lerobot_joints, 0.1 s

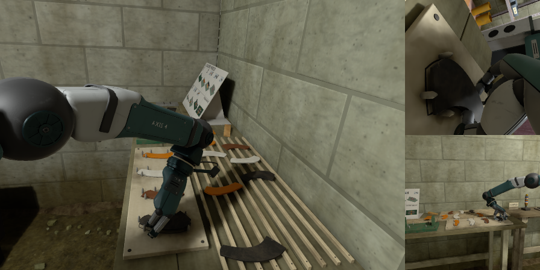R joints 49 71 44 109 142, 419 -393 11, 13 41 -90, -95 32 1, 15, tips 17 26 107, 17 67 108, 7 45 63. Torso joints 566. Base. Camera -31 -395 425, 90 -20 -38, -20 -98 5
{"j1.pos": 48.6, "j2.pos": 71.4, "j3.pos": 44.0, "j4.pos": 108.9, "j5.pos": 141.7, "grip.pos": 16, "thumb_x.pos": 16.6, "thumb_y.pos": 25.8, "thumb_z.pos": 106.6, "index_x.pos": 17.2, "index_y.pos": 67.0, "index_z.pos": 107.5, "middle_x.pos": 6.6, "middle_y.pos": 44.8, "middle_z.pos": 62.8, "t1.pos": 566.2, "forward.pos": 0.0, "left.pos": 0.0, "turn_left.pos": 0.0}

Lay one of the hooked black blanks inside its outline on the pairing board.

{"j1.pos": 48.6, "j2.pos": 71.6, "j3.pos": 43.9, "j4.pos": 108.9, "j5.pos": 141.7, "grip.pos": 14, "thumb_x.pos": 16.6, "thumb_y.pos": 25.8, "thumb_z.pos": 106.0, "index_x.pos": 17.2, "index_y.pos": 66.5, "index_z.pos": 107.0, "middle_x.pos": 6.6, "middle_y.pos": 45.8, "middle_z.pos": 62.2, "t1.pos": 566.2, "forward.pos": 0.1, "left.pos": 0.0, "turn_left.pos": 0.0}
